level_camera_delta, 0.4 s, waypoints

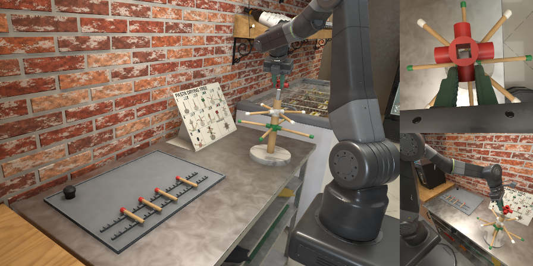R 345 225 1226, 23 89 39, 85 0 -52, 20. Base. Camera 577, 2 35 94, 100 -5 0

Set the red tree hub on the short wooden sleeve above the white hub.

R500536499500500500480 B500500500
